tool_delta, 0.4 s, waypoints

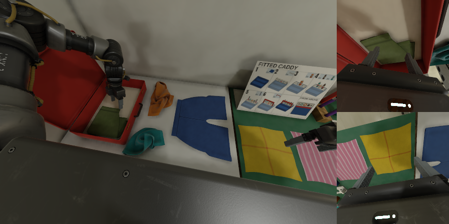R 513 428 116, -3 100 2, -99 -3 14, 110. L -301 535 396, -24 94 -25, 72 0 -69, 71. Base. Head 10 58. Camera 1442, 0 85 53, 100 0 0

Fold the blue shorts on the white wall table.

R484493537486486475500 L500500500 B500500500
